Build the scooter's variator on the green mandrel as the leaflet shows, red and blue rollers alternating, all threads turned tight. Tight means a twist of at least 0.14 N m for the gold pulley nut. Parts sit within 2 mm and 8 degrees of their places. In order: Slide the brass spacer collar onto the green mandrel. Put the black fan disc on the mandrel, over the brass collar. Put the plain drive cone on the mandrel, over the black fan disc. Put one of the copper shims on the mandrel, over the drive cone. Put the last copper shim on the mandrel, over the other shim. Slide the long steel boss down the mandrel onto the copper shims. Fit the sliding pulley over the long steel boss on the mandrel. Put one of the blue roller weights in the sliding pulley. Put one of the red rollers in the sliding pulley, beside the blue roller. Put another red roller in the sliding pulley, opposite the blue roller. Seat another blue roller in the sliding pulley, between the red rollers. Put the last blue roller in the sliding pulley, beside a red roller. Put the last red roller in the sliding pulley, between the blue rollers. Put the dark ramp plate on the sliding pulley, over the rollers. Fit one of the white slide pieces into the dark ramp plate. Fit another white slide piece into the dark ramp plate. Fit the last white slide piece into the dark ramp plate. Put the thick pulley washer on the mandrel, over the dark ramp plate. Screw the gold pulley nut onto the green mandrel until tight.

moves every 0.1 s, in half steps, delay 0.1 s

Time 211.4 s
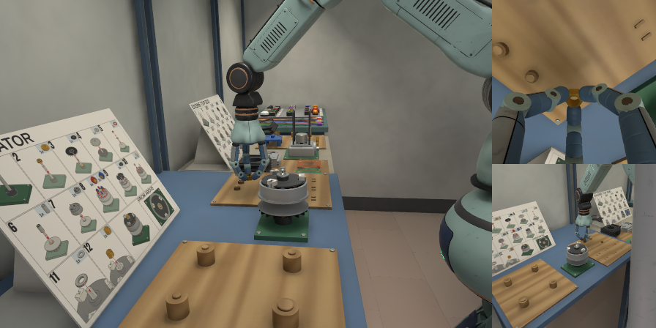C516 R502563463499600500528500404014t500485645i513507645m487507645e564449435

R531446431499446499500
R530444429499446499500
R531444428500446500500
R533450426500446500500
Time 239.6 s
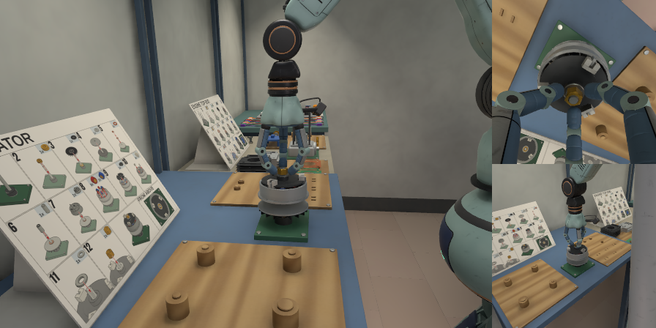C516 R518550425498600500514501401027t500478647i519511647m482511646e584431416

R500500500503394497500
R500500500503394497500
R500500500501394499500
R500500500500402500500t500505500i496497500m504498500
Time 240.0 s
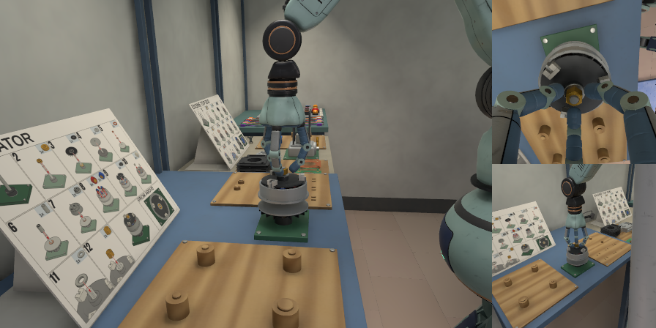C516 R518550425499600501581501441027t500478647i519511647m482511646e584431416

R500500500500438500500
Rt500505500i496497500m504497500
Rt500505500i495497500m504497500
Rt500505498i493496497m506496497
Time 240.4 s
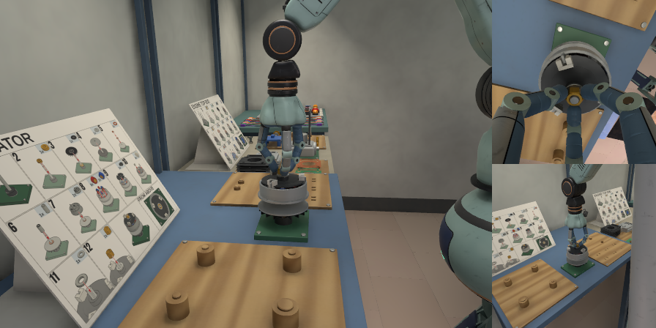C516 R518550425499600500590501456017t500484647i515508647m486508647e584431416

Rt500515492i481489488m518490489
R500500500500508500500t500519488i475486482m523487483
R500500500500544500500t500517490i478488485m520489486
R500498500499582501500t500515491i479488486m519489487
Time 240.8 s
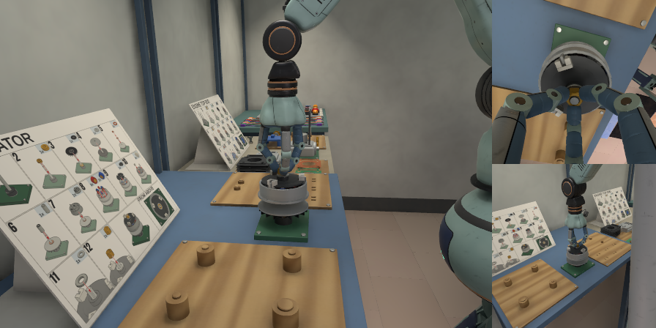C516 R518551425499600501583501444013t500486646i513507646m488507645e583431416

R501498499499598501500t500516491i478488485m520488487
R501498499499600501500t500520488i474486481m523486483
R500498500499600501500t500523486i471484478m527484479
R500498500499600501500t500526483i468483474m530483475
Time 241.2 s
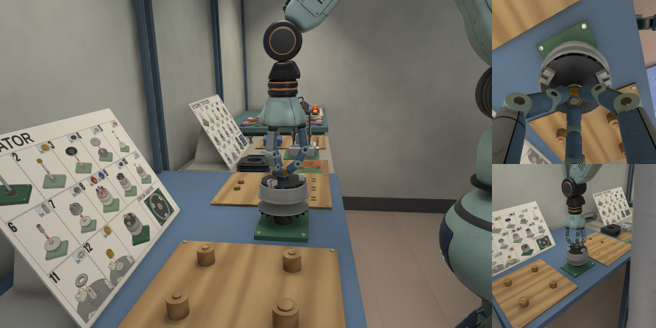C516 R518551425498600501512501401013t500486645i513507646m488507645e584431416

R501498499499600501500
R501498499499602501500t500525484
R501498499499602501500
R501498499499600501500
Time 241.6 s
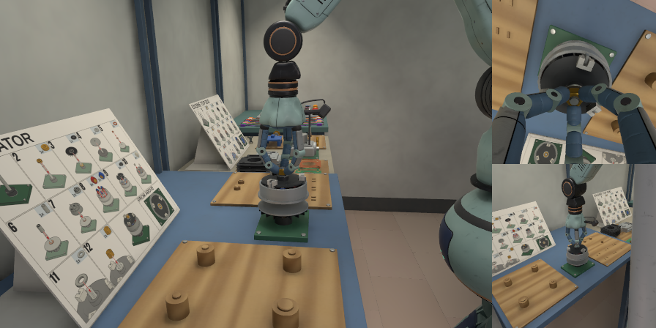C516 R518551425498600501448500415012t500486645i513507646m488507645e584431416

R500498497497600500500
R500498497497600500500
R500498500499602501500
R500498497499602501500
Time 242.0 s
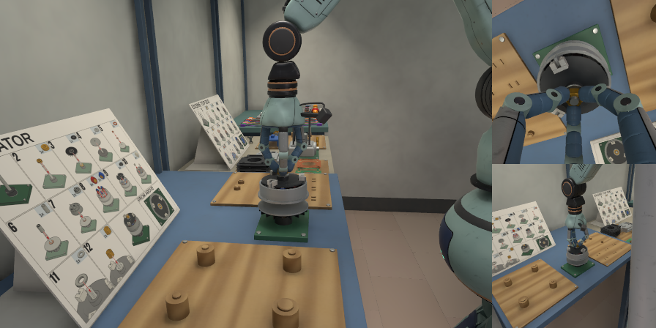C516 R518551425499600501403499475012t500486645i513507646m488507645e583431416

R500498497499602501500
R499498499499600501500
R499498499500602503500t500525484i469481474m531482475
R499498499500600503500
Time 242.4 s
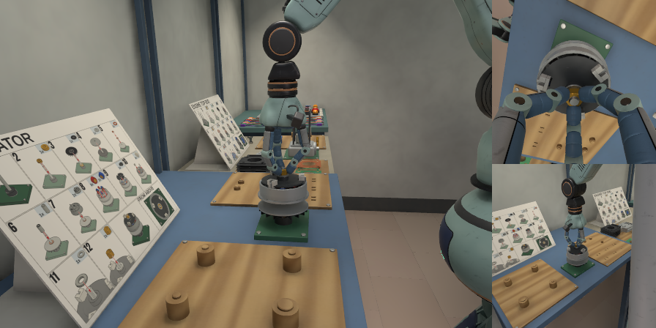C516 R519551425499600501418498557012t500486645i513507646m488507645e583431416

R499498499497600503500
R499498499497600503500
R499498499499604501500
R499498499499598501500
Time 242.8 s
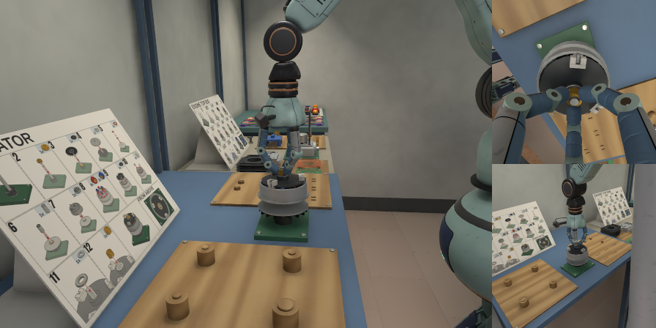C516 R519551425499600501480499598012t500486645i513507646m488507645e583431416

R499498499499570501500
R499498499499542501500
R499498499500528500500
R497498500500526500500i467484473m528480475
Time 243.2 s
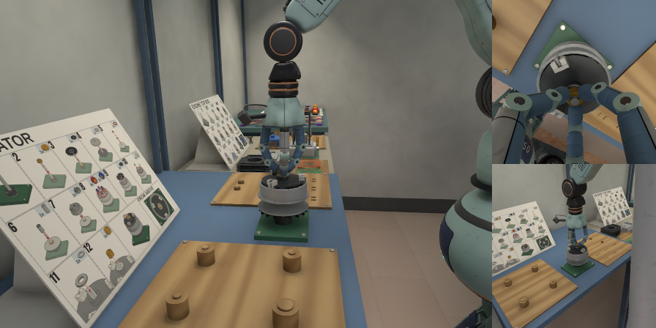C516 R519551425499600501513500599012t500486645i514505646m490509645e583431416

R497498500501526501500
R497498500500526503500i466485473m527480476
R497498500499526501500
R497498500500526500500
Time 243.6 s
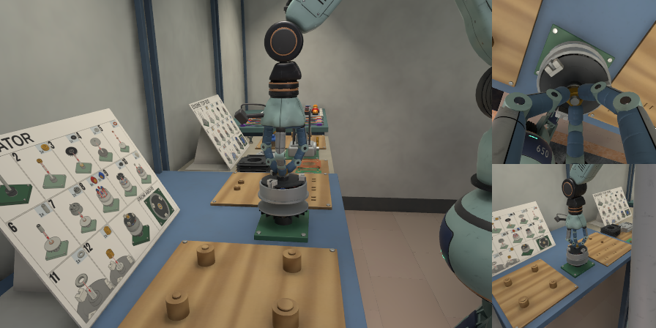C516 R519551425499600501532500595012t500486645i514505646m490508645e583431416

R497498500500526500500
R497498500500526500500i466486473m526479476
R497498500499526501500
R497498500499526501500
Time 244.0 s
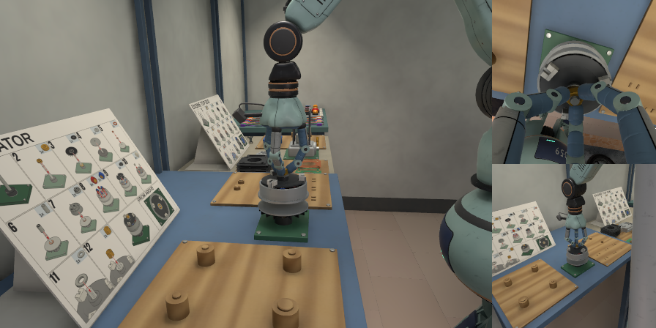C516 R519551425499600500548500588013t500486645i515505646m490509645e583431416

R497498500500528500500i465487473m525477476
R497498500500526500500
hold
R499496501501506501500
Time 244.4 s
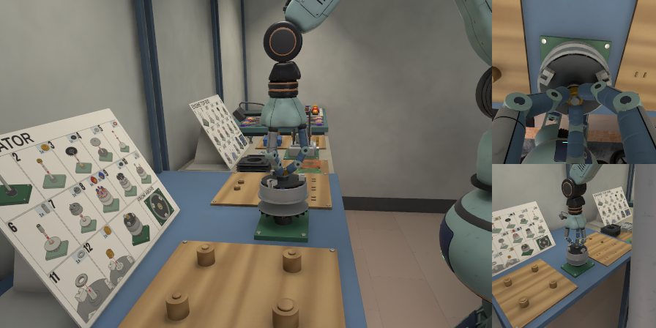C516 R519551425499600500561500579013t500486645i515505646m490509645e583431416

Ri464488472m525476476
R497498500500500500500
hold
hold
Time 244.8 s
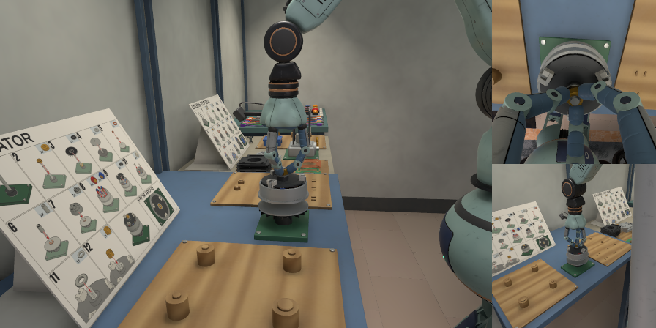C516 R519551425499600501562500579013t500486645i515505646m490509645e583431416

Rt501525484i463489472m524475476
hold
hold
R499498501500508500500
R499498501500514500500
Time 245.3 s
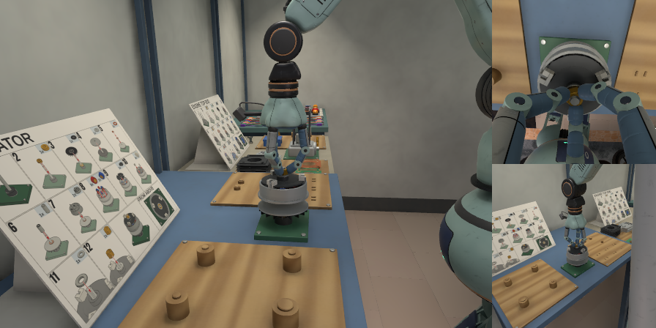C516 R519551425499600501562500578013t500486645i514505646m490509645e583431416

R499498501499516501500t501525485i463490472m524474476
R499498501499516501500
R499498501500512500500t501525485i462490472m523474476
Rt501525484
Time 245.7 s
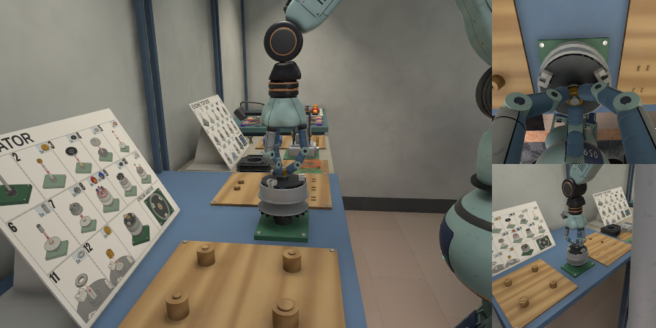C516 R519551425499600500570501571013t500486645i514505646m490508645e583431416

Rt501525484i462491472
Rt501524485m522473477
Rt501524485
Rt501524485
